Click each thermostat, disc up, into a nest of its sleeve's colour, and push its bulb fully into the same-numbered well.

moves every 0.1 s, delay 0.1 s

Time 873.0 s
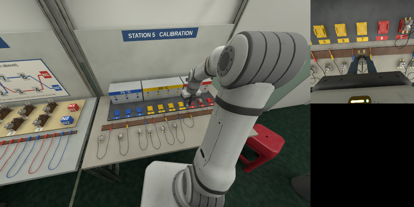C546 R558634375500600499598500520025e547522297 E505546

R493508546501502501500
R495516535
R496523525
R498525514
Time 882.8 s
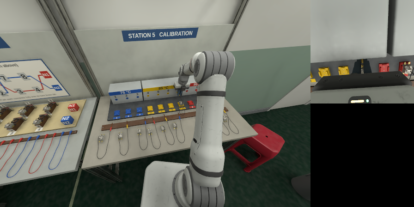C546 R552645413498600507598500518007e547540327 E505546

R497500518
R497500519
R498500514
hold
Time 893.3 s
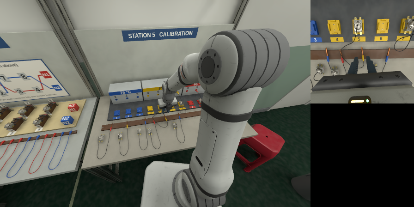C546 R521643362498600507597500525024e536520293 E505546

R504509490
hold
R500500500
hold
hold
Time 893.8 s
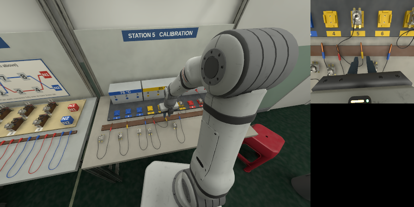C546 R522646358498600508596500526024e536519291 E505546

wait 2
R500508499500500500493
R500517498500499500500
R500522498
R500520499500499500500
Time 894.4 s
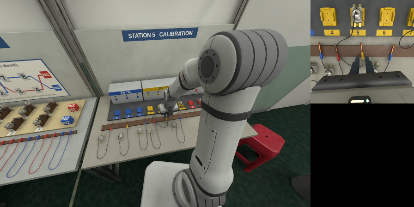C546 R522651358498600508596500527017e536520293 E505546

R500517499
R500514500
R500508500
hold
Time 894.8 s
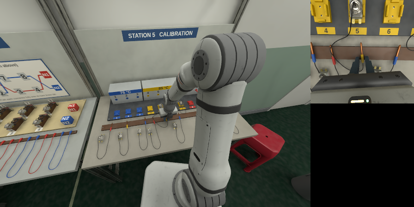C546 R522657358497600508596500528017e534522299 E505546

hold
R500501500500500500483
hold
hold
hold
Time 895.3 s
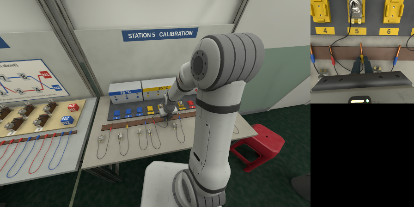C546 R522657358498600508596500528008e534523300 E505546

hold
hold
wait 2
R500489499
R500476500
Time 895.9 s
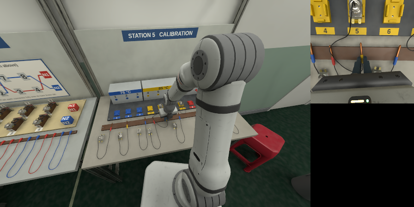C546 R522657358498600508596500528007e534523300 E505546

R499463505
R497461511
R492468524500502500500
R489478536500504500500
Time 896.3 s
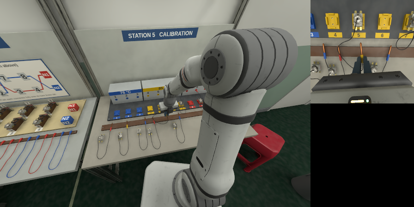C546 R521643361497600508596500527007e536519291 E505546

R486487548499506500500
R485493552499506500500
R485501550500505500500
R487507545501503500500
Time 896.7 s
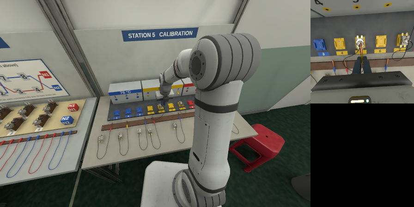C546 R515639382499600507598500519007e533525304 E505546

R490513538501502500500
R493516531
R495513525
R496506520
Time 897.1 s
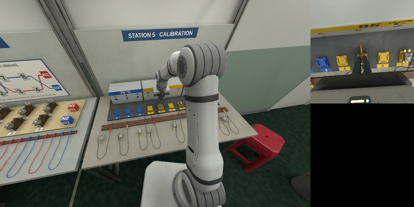C546 R512644395499600507598500518007e530532316 E505546

R498501512
hold
R500500500
hold
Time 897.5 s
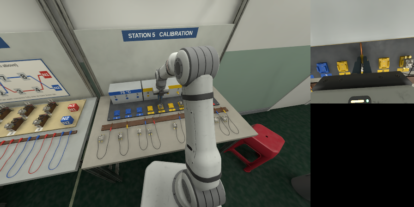C546 R512645398499600508598500518007e529534318 E505546

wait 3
R499500501
R499500504
R498500507
R498500510
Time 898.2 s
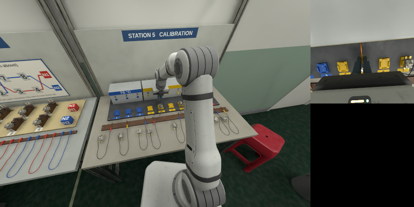C546 R511645399499600508598500518007e529534319 E505546

R498500511
R498500512
R498499512
R498499512
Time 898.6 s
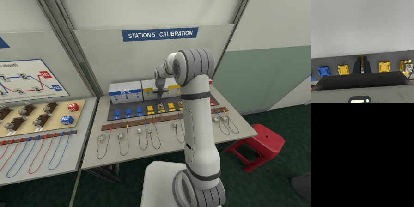C546 R510645403499600508598500518007e528536321 E505546

R497500515
R497500515
R497500518
R496500520
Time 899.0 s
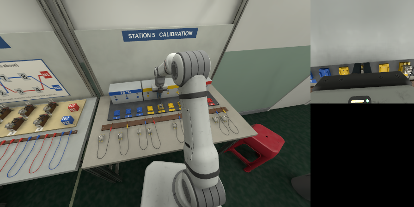C546 R510645406499600505598500517007e528539325 E505546

R497499517
hold
hold
R498499510
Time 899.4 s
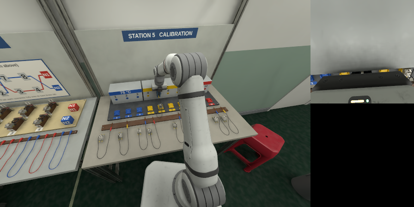C546 R509645409499600505598500517007e527541327 E505546

hold
R498499508
R499499505
R499499503503500501510
R500499502503500500506
hold
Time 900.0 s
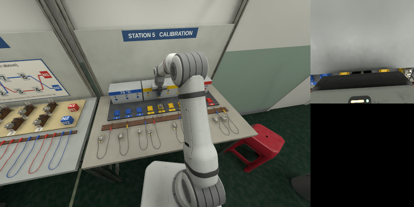C546 R509645409499600506598500517009e527540326 E505546

hold
R501500494
R503500484
R504500477
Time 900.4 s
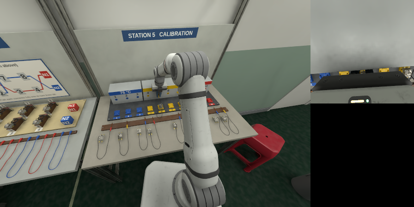C546 R510645408499600508598499517013e528539325 E505546

R504500476
R503500483
hold
R501500498500500500488
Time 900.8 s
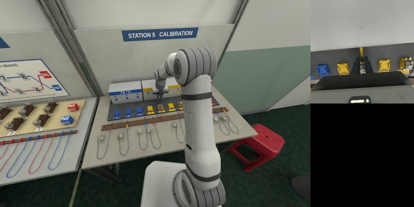C546 R511645400499600508598499517013e529535319 E505546

R500501501
hold
hold
R499500503
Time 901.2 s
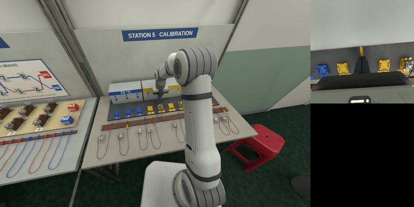C546 R511645400499600508598499517000e529535319 E505546

R499500507
R498500510
R497499514
R497499518
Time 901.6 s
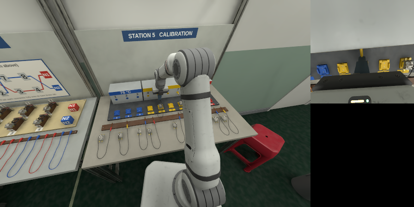C546 R511645401500600506598499517000e528536321 E505546

R496499522
R497500518
R497500514
hold
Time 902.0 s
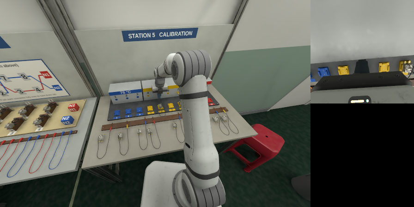C546 R510645405500600505598499517000e528538324 E505546

hold
R498499507
R499499503503500501520
R500499501
hold
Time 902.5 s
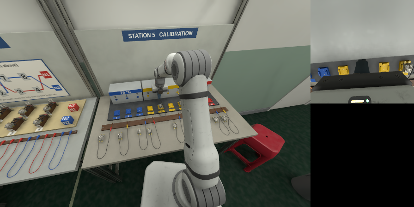C546 R510645404500600506598499517000e528537323 E505546

hold
R499497499
R500489494
R500482487
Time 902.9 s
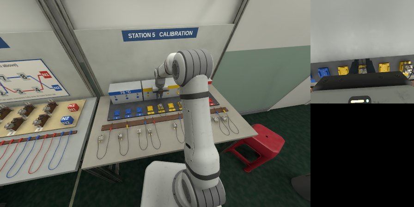C546 R510645404499600507598500517020e528537322 E505546

R496481478
R489485470499500500520
R482492461499501500500
R476497454498501500500
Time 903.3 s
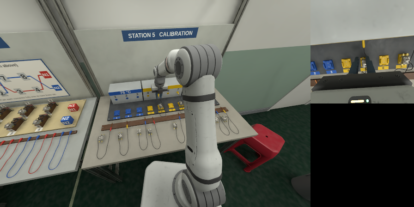C546 R508638394499600507598500517020e528529311 E505546

R474499450498501500500
R473500450498501500500
R473500450498502500500
R473500450497502500500
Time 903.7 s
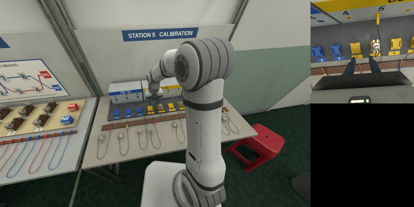C546 R499637377499600506599500516040e526525302 E505546

R473500450497502500500
R474502450
R475505453498501500500
R477509457498501500500
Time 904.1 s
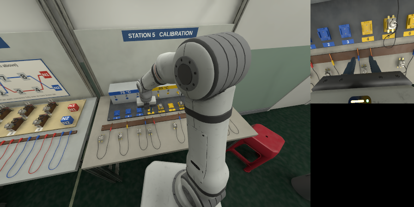C546 R488638357500600503599500513040e524521292 E505546

R478513461497501500500
R480515464498501500500
R484514471498501500500
R489512480
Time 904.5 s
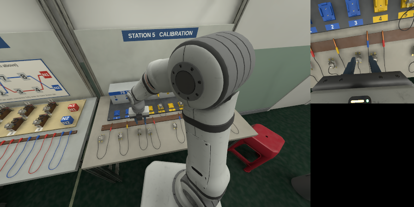C546 R478643339501600501599499512040e520520286 E505546

R495507489
hold
hold
hold
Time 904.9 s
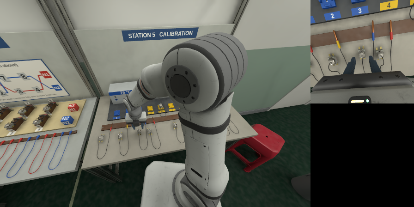C546 R476646335501600500599499511040e519521286 E505546

hold
R499507500
R499515500500499500500
R499520500500498500500
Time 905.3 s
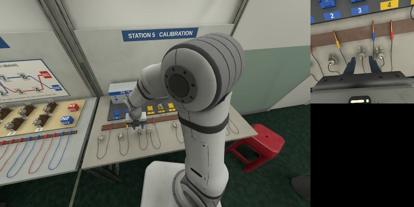C546 R476648335501600499599500512040e518521288 E505546

R500520501
R500518500500499501500
R500515500
R500508500
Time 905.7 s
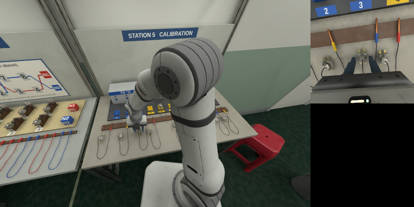C546 R476655335500600499599500513040e515523291 E505546

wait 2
R500499500500500500474
hold
R500500500
hold
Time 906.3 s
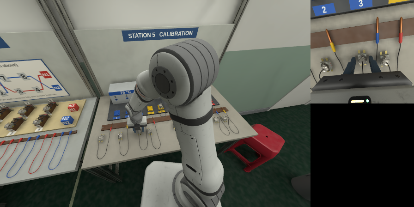C546 R476656335500600499599500513040e514524292 E505546

hold
hold
hold
hold
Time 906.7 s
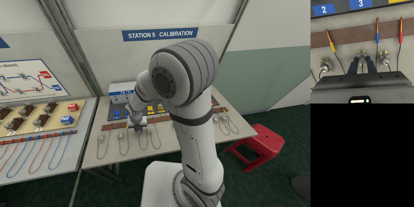C546 R476656335500600499599500513025e514524292 E505546

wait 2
R500489501
R500476503
R499462506
R499456510
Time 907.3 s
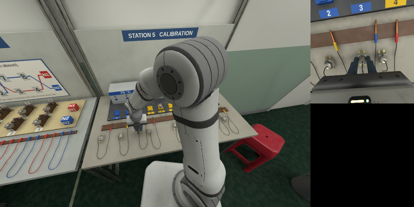C546 R476650336500600499599500513025e516523290 E505546

R498459519
R497467529500499499500
R496481542
R495491550500498500500
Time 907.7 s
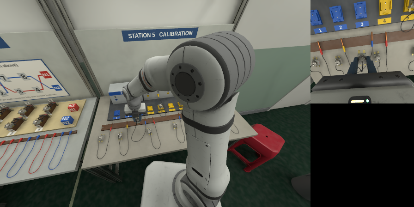C546 R475635345500600499599500514025e521520286 E505546

R495498555
R495500555501498500500
R496504551501498500500
R496509544
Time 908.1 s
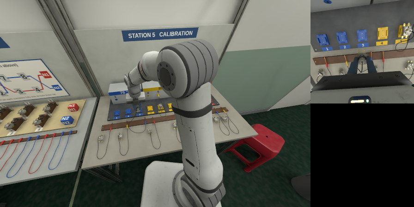C546 R473634366500600499599500517025e517526298 E505546

R497517534
R497523524
R498524514
R499521507
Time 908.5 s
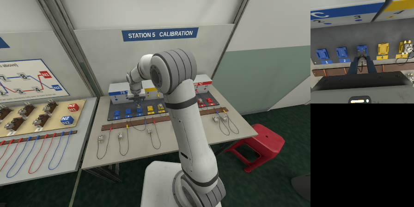C546 R472643380500600499599500517025e512534312 E505546

R500513502
hold
hold
hold
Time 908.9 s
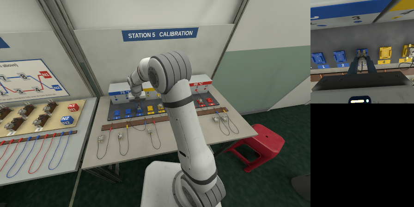C546 R472646380500600499599500517025e511536313 E505546

hold
R500504499500499500500
R500509499
R500512499
R500511500
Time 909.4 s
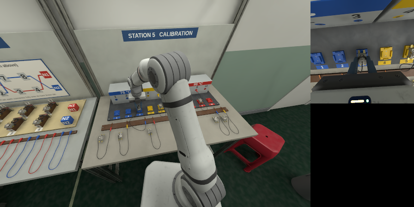C546 R472648380500600499598500518025e511536314 E505546

R500511500
R500511500
R500511500
R500515500
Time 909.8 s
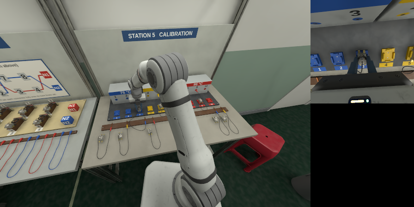C546 R471651381500600500598500518025e509538316 E505546

R500516499500500499500
R500515500
hold
hold
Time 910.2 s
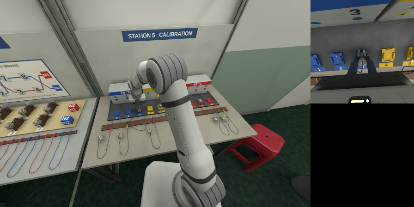C546 R471652381500600500598500518025e509538316 E505546

R500508500
R500503500
R500501500
R500501500499500500511
hold
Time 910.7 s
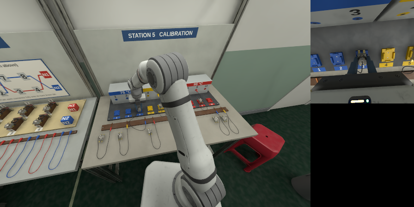C546 R472651380500600500598500518025e510537315 E505546

R500500500
hold
R500496500
R501486499
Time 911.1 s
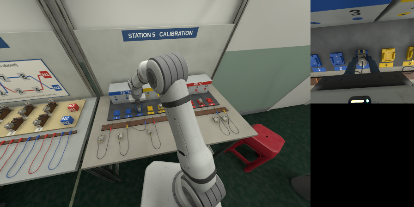C546 R472652380500600500598500518036e510537315 E505546

R501475498
R502468494
R504469489501500500488
R510479478502501500500
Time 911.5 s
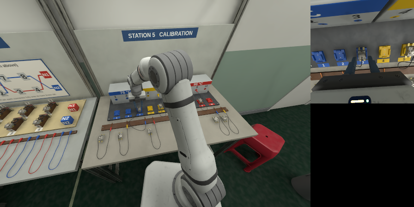C546 R472642379500600500598500518036e513532309 E505546

R516491467503501500500
R520501459503502500500
R521506457504502501500
R519511461503502501500
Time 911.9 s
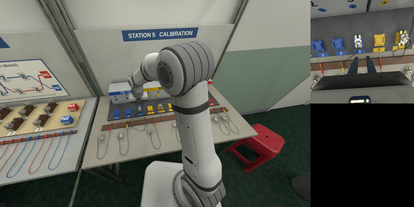C546 R478639365500600504599500516024e519524297 E505546

R516515468502501500500
R512517476501501500500
R509516482501501500500
R505510490
